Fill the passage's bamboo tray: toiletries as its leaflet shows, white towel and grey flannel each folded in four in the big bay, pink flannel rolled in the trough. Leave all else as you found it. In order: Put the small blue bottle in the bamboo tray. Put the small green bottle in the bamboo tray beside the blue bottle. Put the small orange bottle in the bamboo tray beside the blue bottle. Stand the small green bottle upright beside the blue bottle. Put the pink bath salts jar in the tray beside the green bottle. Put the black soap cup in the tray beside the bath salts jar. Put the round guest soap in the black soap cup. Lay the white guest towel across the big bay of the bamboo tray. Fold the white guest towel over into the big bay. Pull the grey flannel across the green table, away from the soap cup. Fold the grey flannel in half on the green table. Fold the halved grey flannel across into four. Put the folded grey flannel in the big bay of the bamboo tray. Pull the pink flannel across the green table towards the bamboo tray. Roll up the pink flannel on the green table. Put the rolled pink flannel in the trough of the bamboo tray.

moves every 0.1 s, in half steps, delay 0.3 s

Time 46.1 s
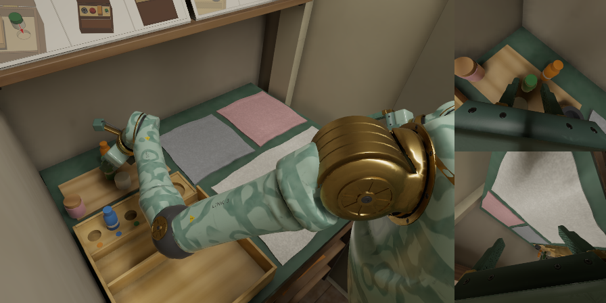C544 R596635400441570541505553416110e666637331 L421660398439576522534500594045e484618321

hold
hold
hold
L499500499500500500472
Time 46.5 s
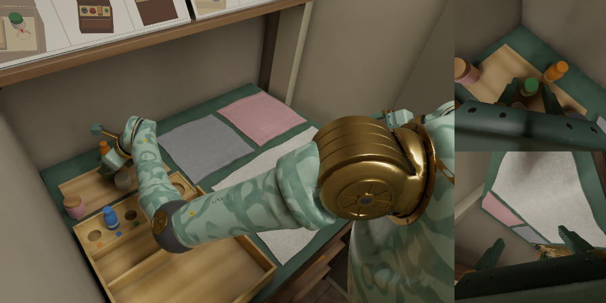C544 R596635400441570541505553416110e666637331 L419663399439576522534500594048e484617322

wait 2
L501498499
L501478499
L501442499
L506426494506498492500
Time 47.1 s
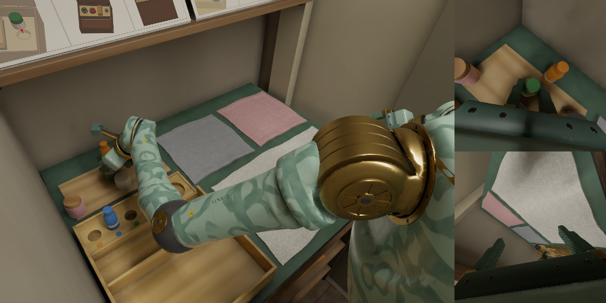C544 R596635400441570541505553416110e666637331 L419663399439577522534500594029e484617322

L514442483513494473500
L519468473518490458500
L523486469522490448500e506508492
L532496461519490445500e509514489
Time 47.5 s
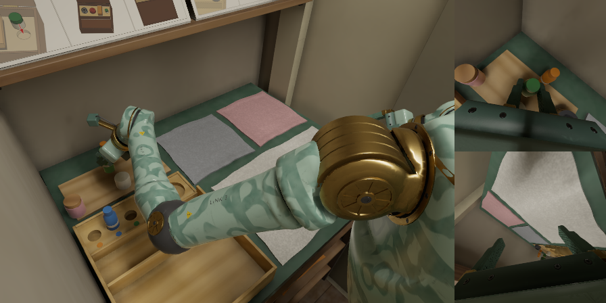C544 R596635400441570540505553416110e666637331 L420653399441577523533498594029e482615321

L545500446511488448500
L551500437495486474500
L551500437477486511500
L546500444465488539500
